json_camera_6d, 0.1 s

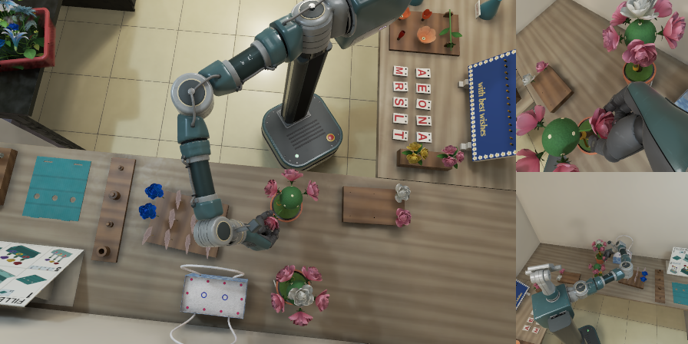R 44 139 956, 46 -46 76, 46 86 23, 14, tips 15 25 124, 15 64 125, 6 44 67, -10 41 60, -21 40 54. Base. Camera 1238, 0 -22 -97
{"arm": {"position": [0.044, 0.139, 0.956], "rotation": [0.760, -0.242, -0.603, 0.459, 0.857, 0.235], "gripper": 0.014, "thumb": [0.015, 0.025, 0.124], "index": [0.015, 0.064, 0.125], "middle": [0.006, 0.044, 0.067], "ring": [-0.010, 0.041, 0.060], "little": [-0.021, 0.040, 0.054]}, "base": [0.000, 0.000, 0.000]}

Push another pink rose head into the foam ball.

{"arm": {"position": [0.050, 0.133, 0.961], "rotation": [0.759, -0.242, -0.604, 0.460, 0.856, 0.235], "gripper": 0.001, "thumb": [0.016, 0.029, 0.123], "index": [0.015, 0.060, 0.124], "middle": [0.006, 0.044, 0.068], "ring": [-0.010, 0.041, 0.060], "little": [-0.021, 0.040, 0.054]}, "base": [0.000, 0.000, 0.000]}
